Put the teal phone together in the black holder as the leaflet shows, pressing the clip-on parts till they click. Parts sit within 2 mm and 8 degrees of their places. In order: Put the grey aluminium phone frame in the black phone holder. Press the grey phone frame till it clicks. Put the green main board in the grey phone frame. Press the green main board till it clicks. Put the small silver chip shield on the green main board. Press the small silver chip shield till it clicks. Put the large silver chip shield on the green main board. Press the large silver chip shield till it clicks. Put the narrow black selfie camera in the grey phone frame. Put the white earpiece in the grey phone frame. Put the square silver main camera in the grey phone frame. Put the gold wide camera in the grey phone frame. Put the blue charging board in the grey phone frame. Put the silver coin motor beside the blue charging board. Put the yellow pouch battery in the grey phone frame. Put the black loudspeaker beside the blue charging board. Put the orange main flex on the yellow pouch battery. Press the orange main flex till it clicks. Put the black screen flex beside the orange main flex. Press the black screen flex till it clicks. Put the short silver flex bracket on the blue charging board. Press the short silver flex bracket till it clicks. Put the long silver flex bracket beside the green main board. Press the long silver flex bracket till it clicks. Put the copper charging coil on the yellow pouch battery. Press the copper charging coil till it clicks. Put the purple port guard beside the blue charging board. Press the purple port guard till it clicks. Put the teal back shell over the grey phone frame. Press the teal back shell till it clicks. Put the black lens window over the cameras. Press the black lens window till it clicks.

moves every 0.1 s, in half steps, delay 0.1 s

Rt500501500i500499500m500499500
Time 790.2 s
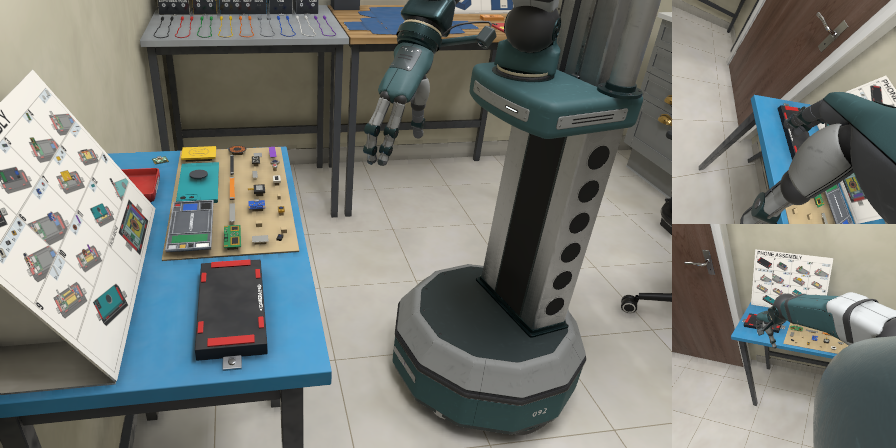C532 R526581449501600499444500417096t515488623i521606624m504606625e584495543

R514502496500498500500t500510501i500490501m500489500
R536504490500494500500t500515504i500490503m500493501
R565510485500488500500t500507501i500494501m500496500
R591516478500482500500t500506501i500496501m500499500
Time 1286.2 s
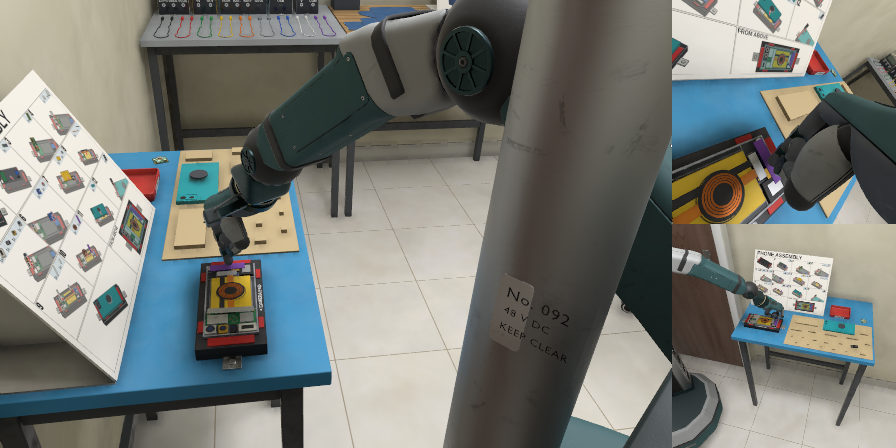C532 R464619429500600500438500579000t521544580i518546624m506544574e531521349

hold
hold
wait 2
Rt500500508i499508502
Rt498491529i497527504
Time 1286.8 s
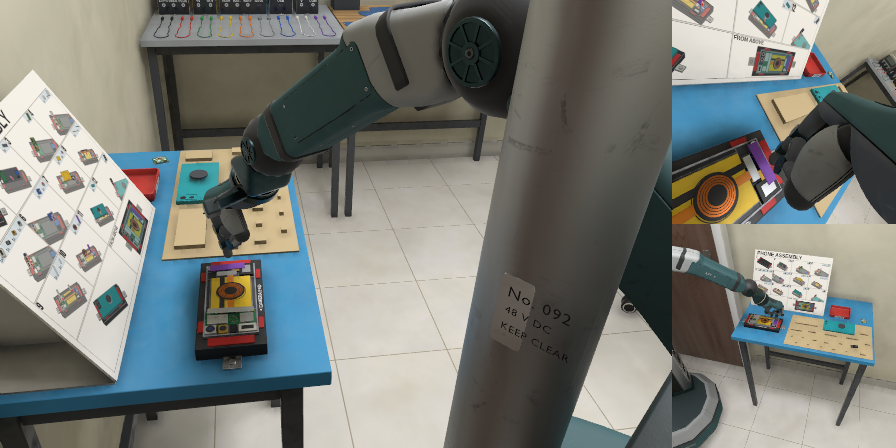C532 R464617429500600500438500579000t521544580i518548625m506544574e531520349

Rt495467542i497545502
Rt495449533i499548498
Rt496455515i500535495
Rt499472500
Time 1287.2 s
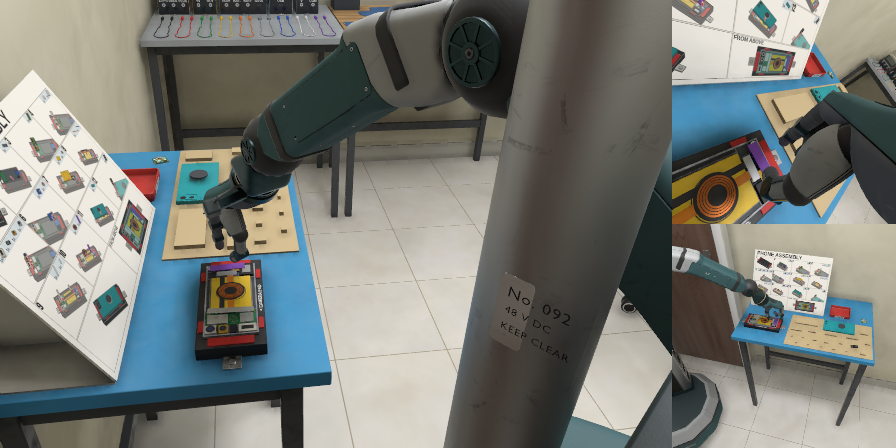C532 R464617429500600500438500579035t517516623i515589628m506544574e531520349

hold
hold
R516500515500504500500t500508501i500495502
R535500534500508500500t500515500i500489502
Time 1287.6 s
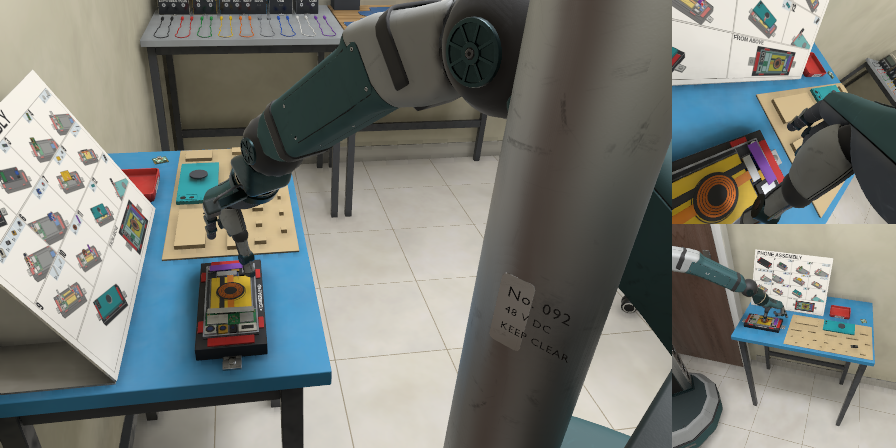C532 R464617429500600500438500579071t516489623i515606624m506544574e531520349

R560502556500512500500t500515497i500488501
R576504572500516500500t499512492i500488496
R587504584500518500500t500513484i500490491
R590504587500520500500t501511486i501487483
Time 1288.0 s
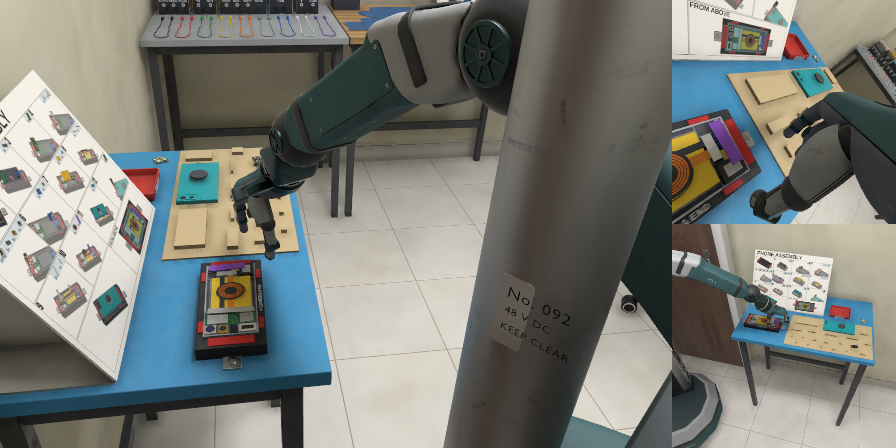C532 R475617439500600500445500584046t516506621i515591625m506544574e536521353

R581504575502516501500t500504491i501489486
R562504557502512501500t500503496i500497492
R536500532t500501500i500501500
R515500511500502500500t500505499i500497499m500500499
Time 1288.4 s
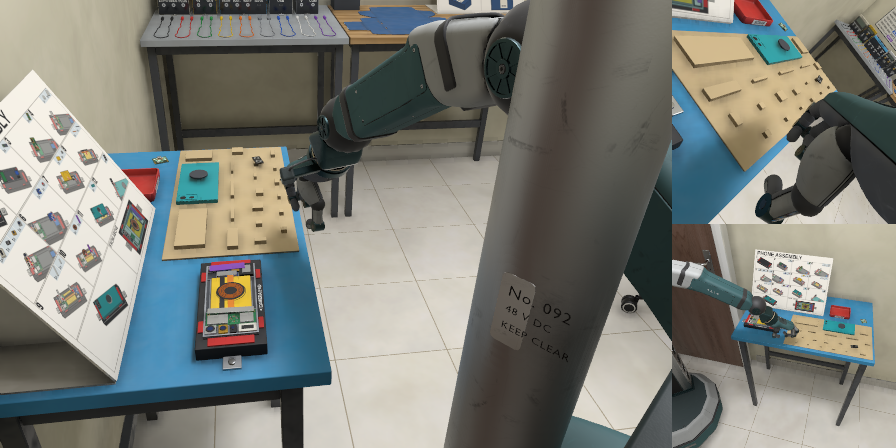C532 R491618455500600500456500590029t516516607i516577608m506544574e542526360

Rt500501500i500497499m501500500
Rt500505499i500496498m500500499
Rt500499500i500499500m500500501 B501500501
Rt500499500i500501500 B506500506
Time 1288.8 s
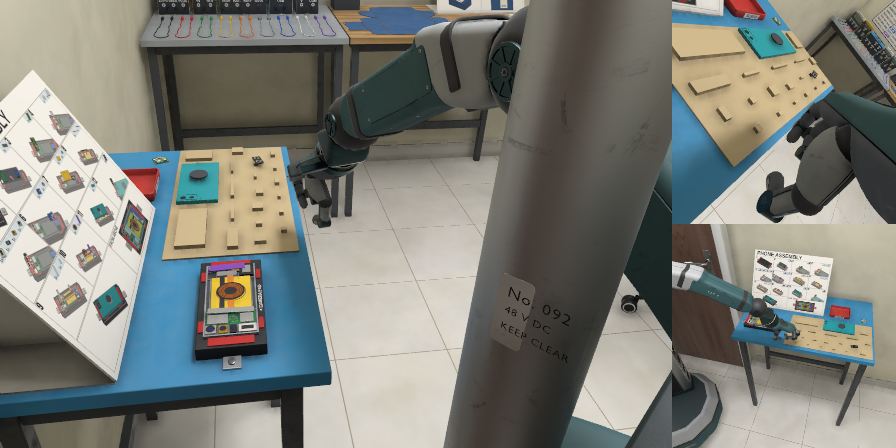C532 R493618456500600500457500590025t516519607i516575607m507544574e543526360

Ri500501500 B516500516
B527501528
R500500500 B539501540
R498500499 B548502548
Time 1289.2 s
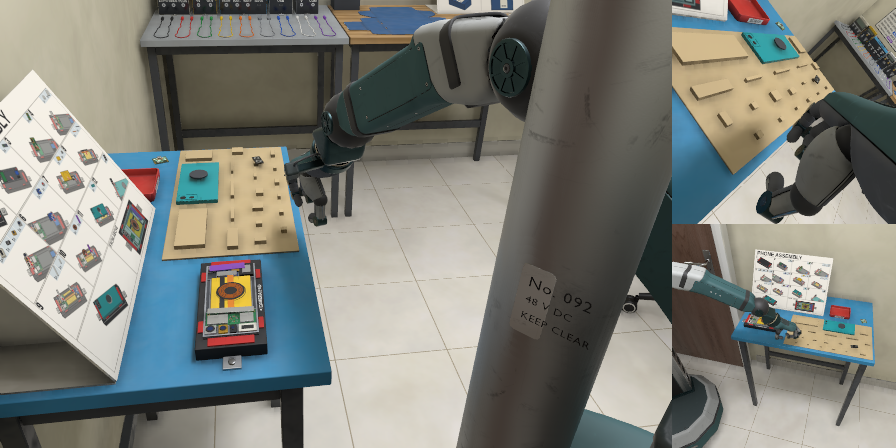C532 R490618457500600500453500588026t516518607i516575607m506544575e543526364

B556503556
R498502499 B562504562
B566504565
B568504566
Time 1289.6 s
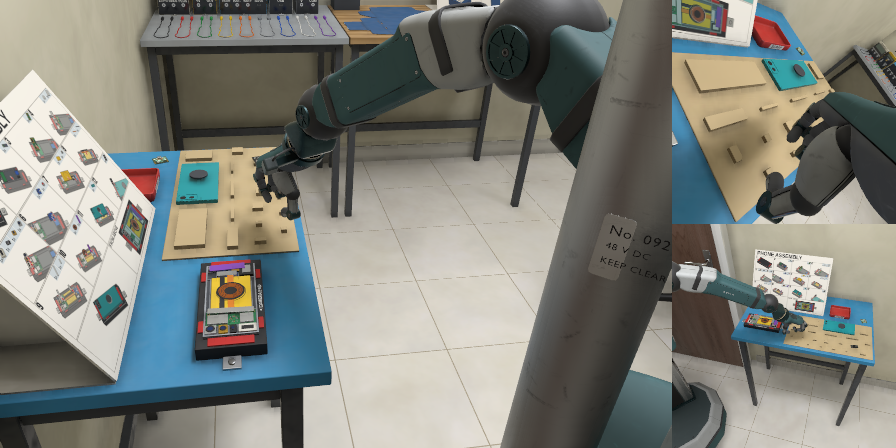C532 R476618460500600500439500579026t516518607i516575607m506544575e545526377

B567504565
B565504564
B560504559
B554503552
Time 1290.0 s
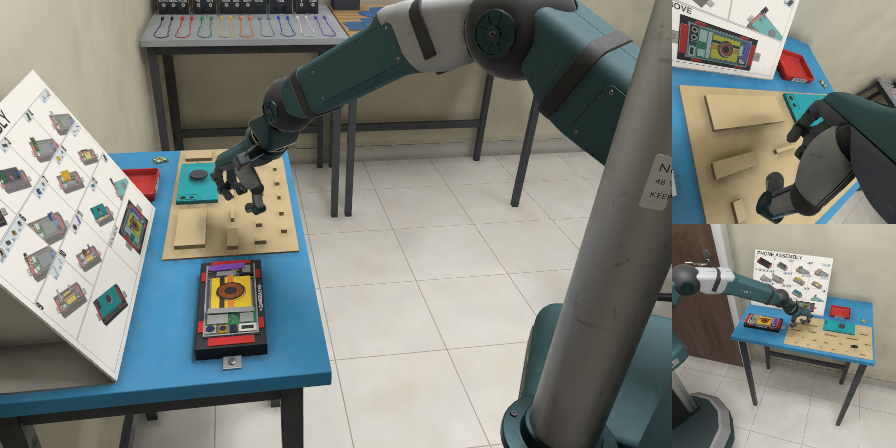C532 R460618463500600500425500566026t516518607i516575607m506544575e544526394

R500498500 B545502542
B535502534
B524501524
R501500498 B513501511
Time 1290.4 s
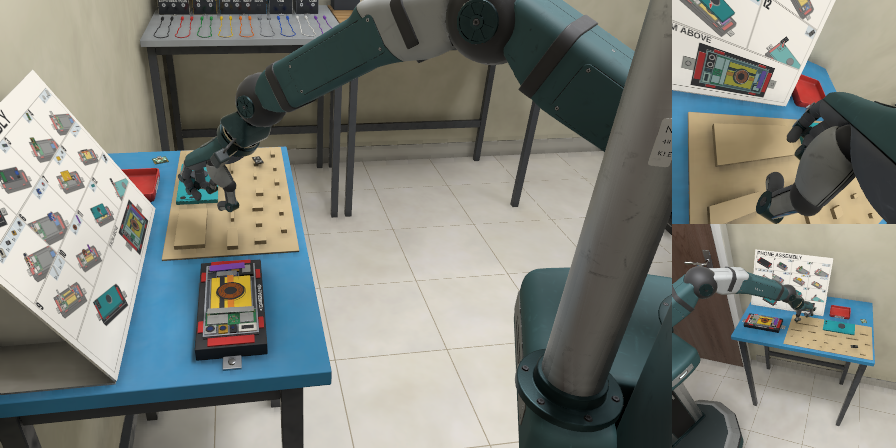C532 R449618462500600500417500555026t516518607i516575607m506544575e541526405

R503500503 B507501503
B511501504
B521501509
B533501512
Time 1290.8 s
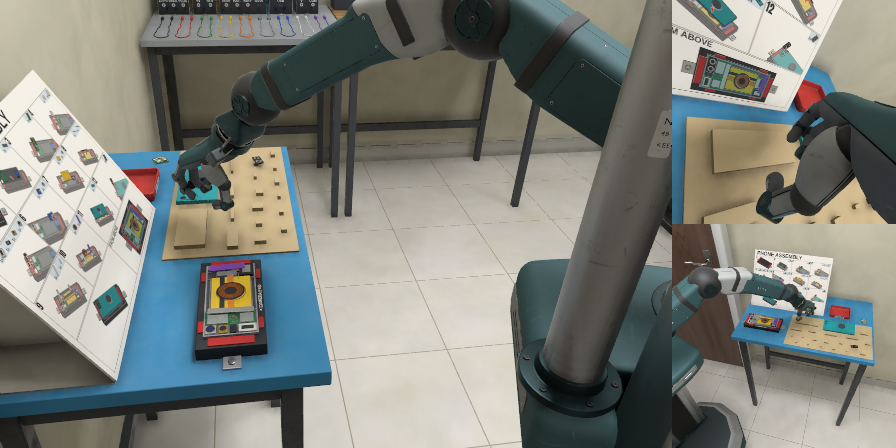C532 R447618463500600500415500553026t516518607i516575607m506544575e541526409

R501500503 B543501513
B552501516
B559501520
B564502523
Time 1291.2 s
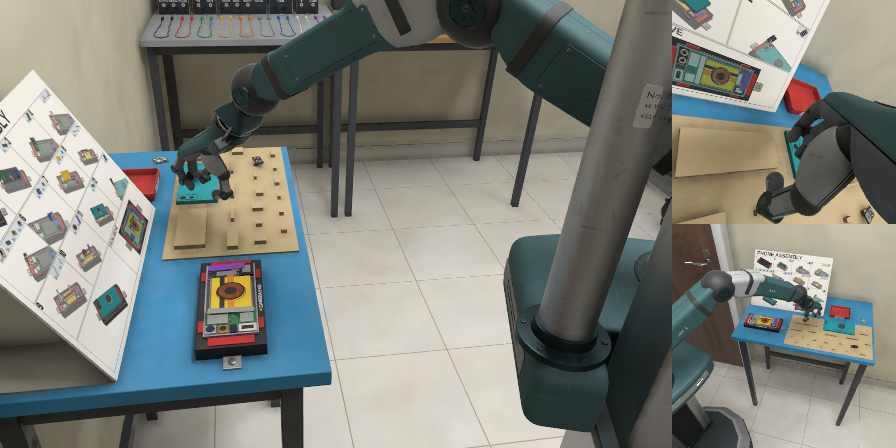C532 R445618473500600500413500549026t516518607i516575607m506544575e541526423

R500500500 B567502524
B568502523
B567502523
B563502522
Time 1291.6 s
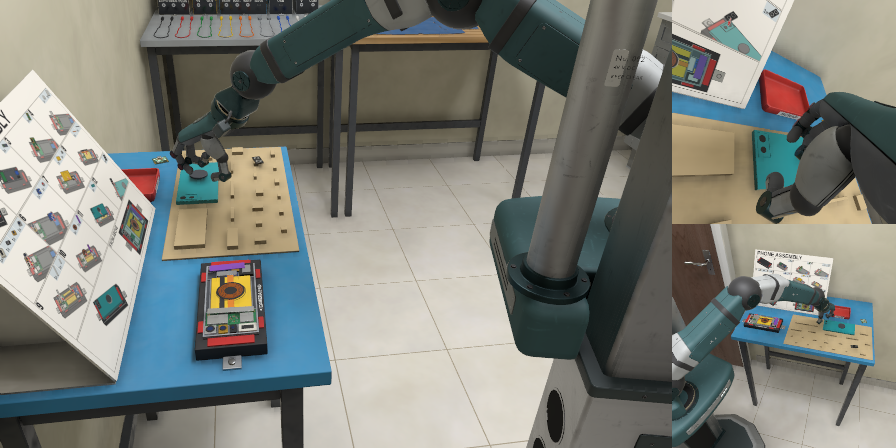C532 R441618489500600500410500543026t516518607i516575607m506544575e540526446

R499500497 B558501520
B551501517
R502500501 B542501514
B533500510
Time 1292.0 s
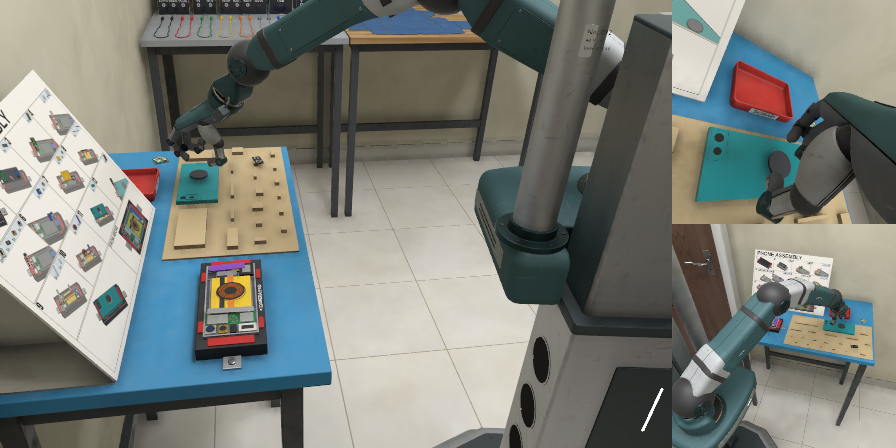C532 R437618503500600500407500537026t516518607i516575607m506544575e538526467

B522500505
B510500503
hold
hold
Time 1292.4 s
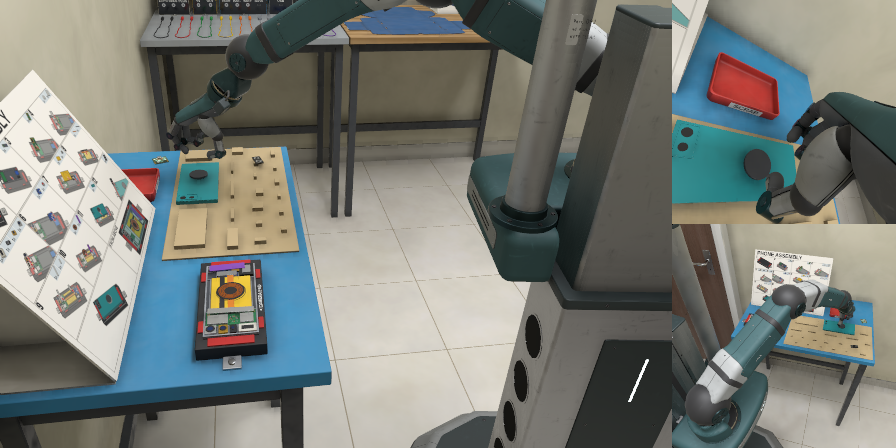C532 R435619511500600500406500535026t516518607i516575607m506544575e537526476

hold
hold
hold
hold
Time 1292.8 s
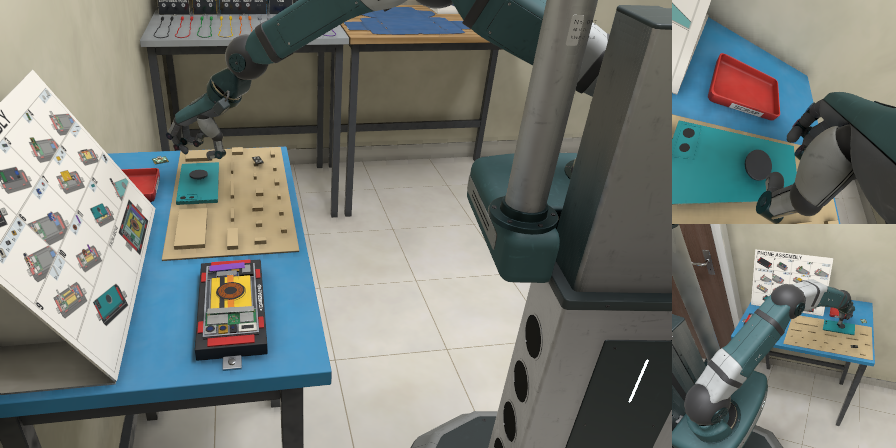C532 R435618510500600500406500535026t516518607i516575607m506544575e537526475

hold
hold
R499516497
R499534497
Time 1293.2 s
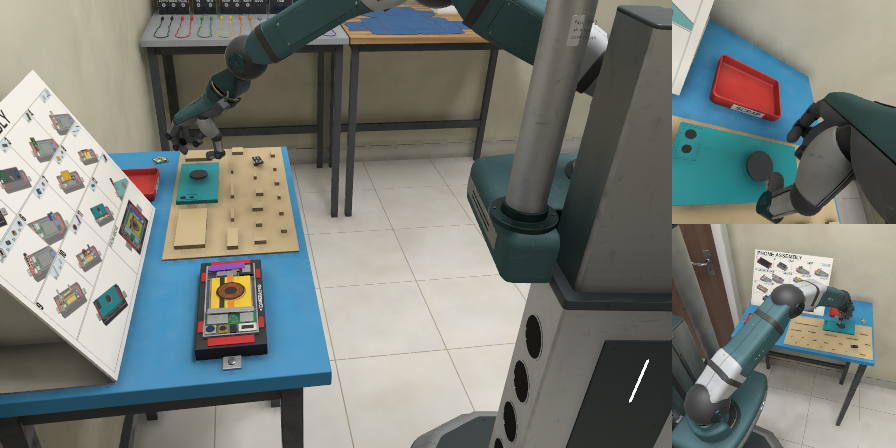C532 R435618509500600500406500535026t516518607i516575607m506544575e537526475

R497546497
R499546497m500500499
R499534497
R500520500
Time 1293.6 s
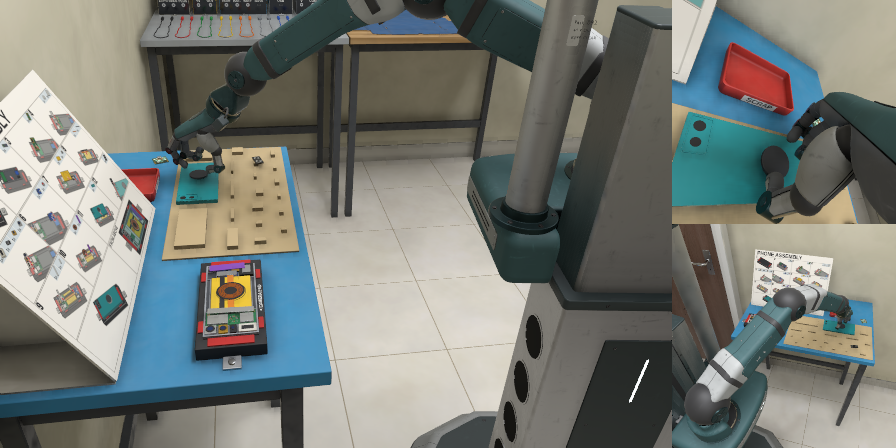C532 R434627509500600500406500534026t516518607i516575607m506544575e535531476

R500508500
hold
hold
Rt500505500i500495501
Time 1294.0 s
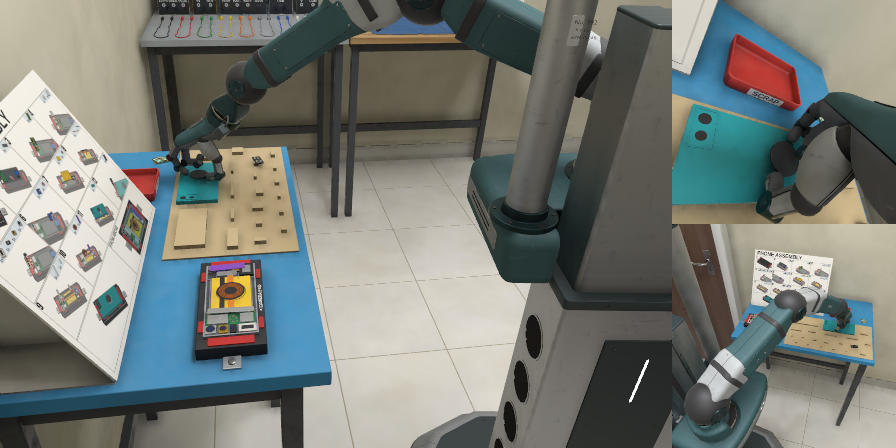C532 R434630508500600500406500534026t516518607i516575607m506544574e534533476

hold
Rt501504500i501495500
Rt500497500i501495500
Rt500497500i500499500
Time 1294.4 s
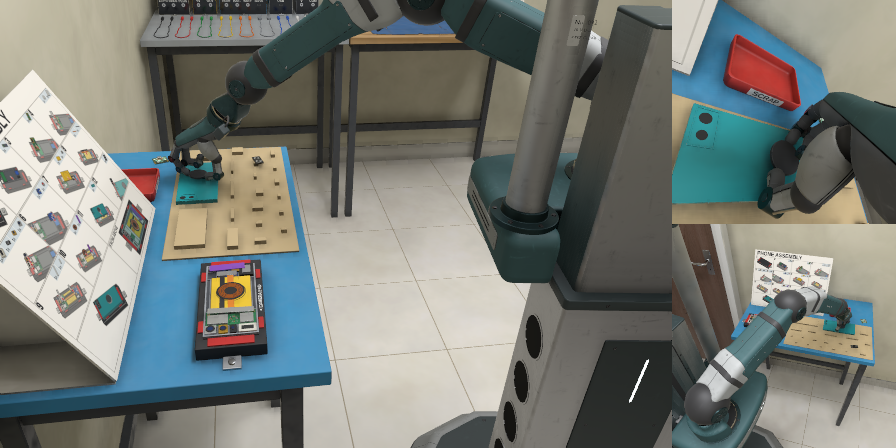C532 R434629508500600500406500534020t517522607i517570608m506544574e534533476

Rt500500499i500498499
Rt500504499i500497498m500500497
Rt500505499i501495498
Rm500500497
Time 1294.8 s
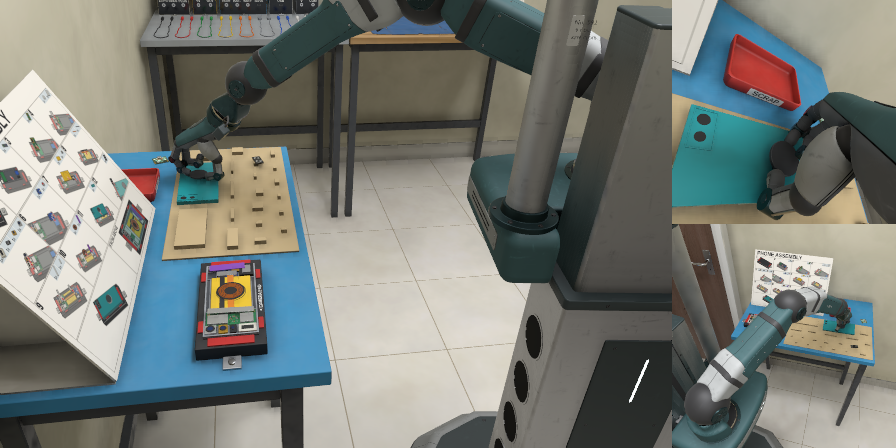C532 R434630508500600500406500534019t516521606i517568607m506544572e534533476

Rt501505499i501494499m500500497
Rm500500497
Rt500505498i501493498m500500497
Rm500500497
